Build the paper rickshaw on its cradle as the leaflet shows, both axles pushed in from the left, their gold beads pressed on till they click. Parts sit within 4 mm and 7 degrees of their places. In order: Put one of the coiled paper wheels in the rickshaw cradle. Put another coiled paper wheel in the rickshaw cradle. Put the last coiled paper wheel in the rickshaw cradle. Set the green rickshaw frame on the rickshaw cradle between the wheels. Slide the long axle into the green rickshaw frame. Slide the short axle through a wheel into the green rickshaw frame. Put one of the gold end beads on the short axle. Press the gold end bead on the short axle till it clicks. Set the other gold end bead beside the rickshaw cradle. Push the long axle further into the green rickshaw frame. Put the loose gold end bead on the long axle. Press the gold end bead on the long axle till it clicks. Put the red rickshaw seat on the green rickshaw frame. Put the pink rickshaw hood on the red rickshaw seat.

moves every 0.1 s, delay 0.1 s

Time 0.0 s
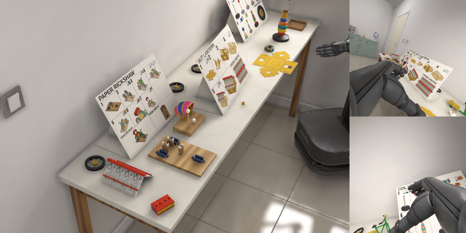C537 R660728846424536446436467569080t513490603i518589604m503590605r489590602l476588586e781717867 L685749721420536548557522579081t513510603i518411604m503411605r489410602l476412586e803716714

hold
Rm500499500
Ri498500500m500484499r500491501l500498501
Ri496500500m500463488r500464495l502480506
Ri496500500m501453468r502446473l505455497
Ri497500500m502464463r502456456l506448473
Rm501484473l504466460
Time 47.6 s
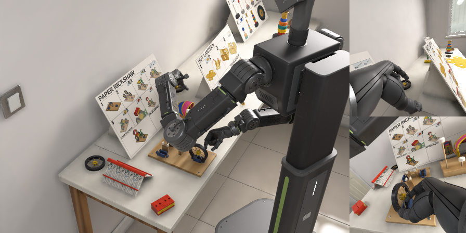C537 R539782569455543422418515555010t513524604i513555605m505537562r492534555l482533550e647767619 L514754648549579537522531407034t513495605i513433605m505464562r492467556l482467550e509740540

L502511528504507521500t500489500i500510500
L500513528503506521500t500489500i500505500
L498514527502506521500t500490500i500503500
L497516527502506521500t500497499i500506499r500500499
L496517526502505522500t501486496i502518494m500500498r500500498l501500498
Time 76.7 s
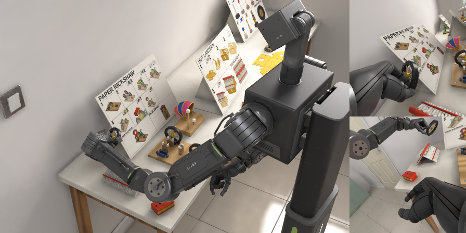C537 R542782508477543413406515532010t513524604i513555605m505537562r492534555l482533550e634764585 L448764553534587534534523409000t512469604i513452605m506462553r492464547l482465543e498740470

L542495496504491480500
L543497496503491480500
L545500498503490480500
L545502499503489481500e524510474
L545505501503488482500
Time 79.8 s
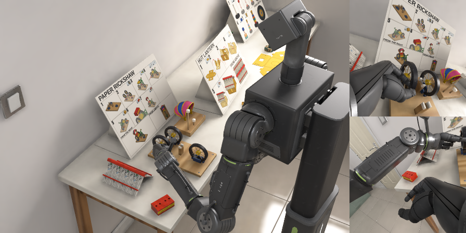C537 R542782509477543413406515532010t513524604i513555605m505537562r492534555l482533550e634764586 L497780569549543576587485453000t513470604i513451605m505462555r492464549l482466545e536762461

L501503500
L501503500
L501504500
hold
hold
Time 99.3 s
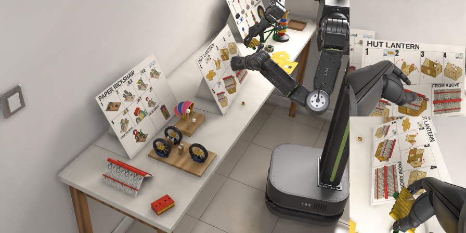C537 R605754740501596528404509472067t511500605i521579605m506580605r492536547l482535543e650699809 L577749679515568572597503477010t513476605i513445606m505464562r492466555l482467550e647745595

R494488448509518491500e441429410
R491490443509518491500t501510501i499495501e455446404
R490493440508518492500e469461405
R488497447504517497500e481479421
R486502460499516504500e489495445
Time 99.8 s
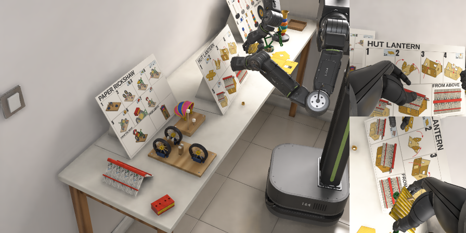C537 R602750715523590537403523502067t512500605i520580606m506580605r492536547l482535543e624669769 L577749678515568572597503477010t513476605i513445606m505464562r492466555l482467550e647745594

R486504481495512511500e496499476
R487504502491508515500e501497500
R489502516490505517500e506488513
R490499522489503517500e509484519
R494498518492501512500t502511501m499495500
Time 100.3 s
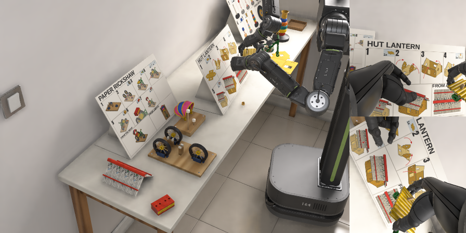C537 R595751711511596525402507516067t512500605i520580606m506580605r492536547l482535543e623666758 L577749679515568572597503477010t513476605i513445606m505464562r492466555l482467550e647745595

R498497510
R500499504499500502500
hold
hold
Rt499510501
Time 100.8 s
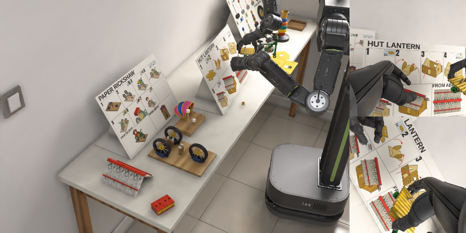C537 R593751714503598520401500517067t514500605i520580606m505580605r492536547l482535543e625663762 L577749678515568572597503477010t513476605i513445606m505464562r492466555l482467550e647745594

hold
R502499501
R502499501 L502499502
hold
hold
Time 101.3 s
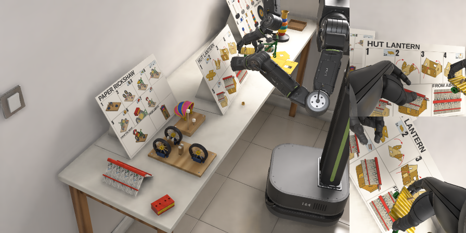C537 R593751714503598520401500517067t513500605i520580606m505580605r492536547l482535543e625663762 L577749679515568572597503477010t513476605i513445606m505464562r492466555l482467550e647745595

hold
hold
B500502499
B500507498
B500512497
R501500499 L500500498 B500516496
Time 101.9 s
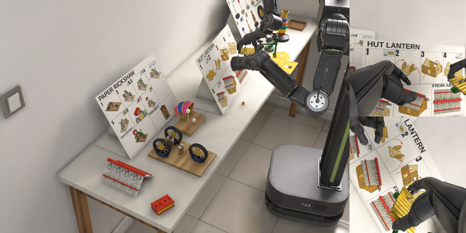C537 R593751713503598519402500517067t513500605i520580606m505580605r492536547l482535543e625663761 L577749678516568572597503476010t513476605i513445606m505464562r492466555l482467550e646745594

B499521495
B499526494
B500530492
B500533491
B499537490
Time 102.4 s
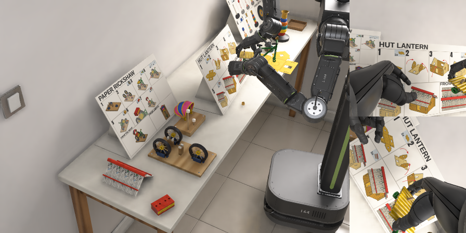C537 R590751701504598520402500520067t513500605i520580606m505580605r492536547l482535543e622663748 L572749666518568571596503474010t513476605i513445606m505464562r492466555l482467550e639745579

B499541490
B500545489
B500549488
B500552486
B500554486
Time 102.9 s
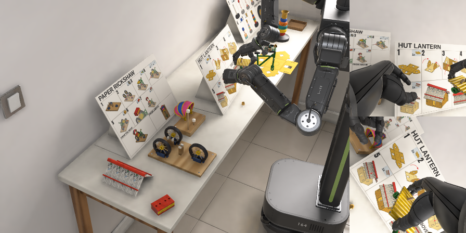C537 R583751681505598519403500524067t513500605i520580606m505580605r492536547l482535543e618663726 L565749647521568570595503469010t513476605i513445606m505464562r492466555l482467550e628745557

B499556485
B499559485
B500561484
B500563484
B499564484
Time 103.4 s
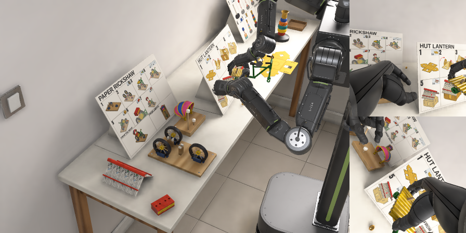C537 R574751656506598519405500530067t513500605i520580606m505580605r492536547l482535543e612663699 L553749623525568569593503464010t513476605i513445606m505464562r492466555l482467550e611745530

Rt499510501 B499565483
B500566483
B500566483
B500566483
B500566483
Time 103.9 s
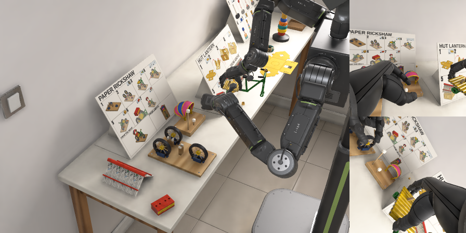C537 R564751631507598519407500536067t512500605i520580606m505580605r492536547l482535543e605663675 L541749600529568568591503458010t513476605i513445606m505464562r492466555l482467550e595745507

B500565483
B499564483
B499563484
B500562484
B500560485
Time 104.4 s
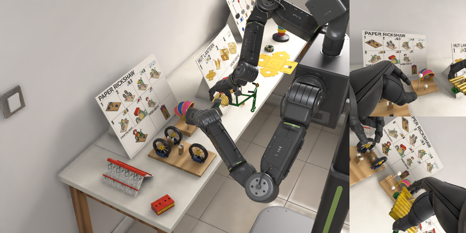C537 R551751606508598518409500542067t512500605i520580606m505580605r492536547l482535543e594663647 L526749576533568565588503452010t513476605i513445606m505464562r492466555l482467550e574745479

B500557485
B500554486
B499552487
B499549487
B500546488
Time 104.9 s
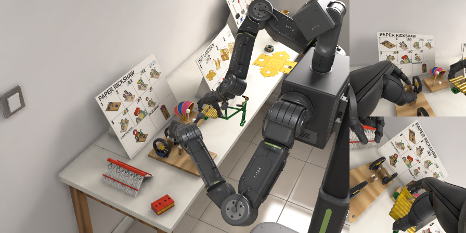C537 R538751585509598518412500547067t512500605i520580606m505580605r492536547l482535543e584663623 L511749556537568564585503448010t513476605i513445606m505464562r492466555l482467550e553745456

B500543489
B499539490
Rt501511501 B499534491
B500530492
B500526493
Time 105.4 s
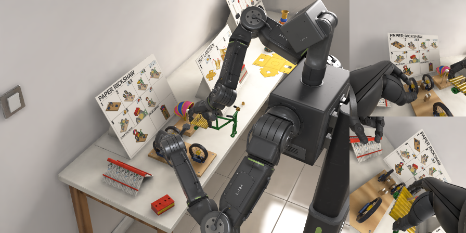C537 R528751570510598518413500550067t512500605i520580606m505580605r492536547l482535543e575663606 L501749542539568562583503444010t513476605i513445606m505464562r492466555l482467550e538745441

B500522494
B500518496
B500513497
R502499500 B499508498
B499504499
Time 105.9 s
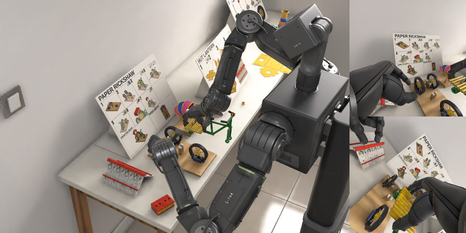C537 R523751563510598517414500552067t512500605i520580606m505580605r492536547l482535543e570663597 L495749536541568561582503443010t513476605i513445606m505464562r492466555l482467550e530745432

hold
hold
hold
hold
hold
